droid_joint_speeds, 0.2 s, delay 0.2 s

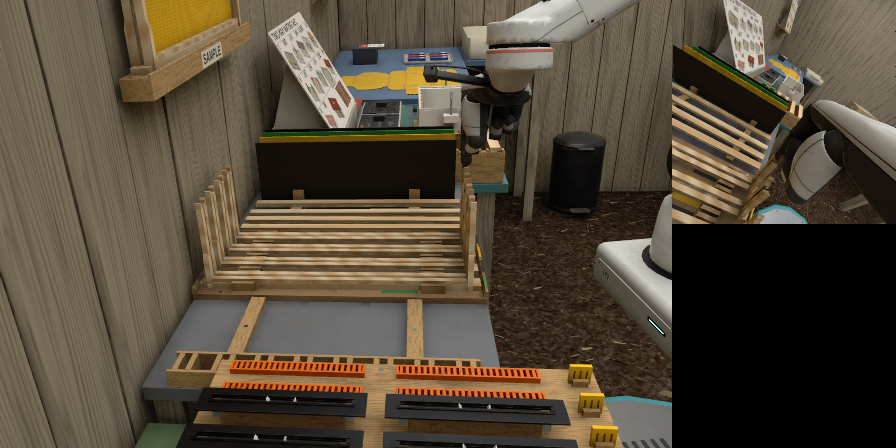R joints -3 -13 131 -78 95 96, 405 -170 175, 6 -23 -97, -21 -95 21, 0, tips 30 62 114, 25 68 177, 8 62 105, -14 57 94, -31 55 84. Torso joints 402. Base. Camera 703 847 537, -5 -91 -42, -100 8 -5

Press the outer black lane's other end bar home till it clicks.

[0.00, 0.05, 0.04, 0.02, -0.07, 0.10, 1.00, 0.000, 0.000, 0.000, -0.003, 0.007, -0.001, 0.000, 0.000, 0.000, 0.000, 0.000, 0.000, 0.000, 0.000, 0.000, -0.001, 0.000, 0.000, 0.00]
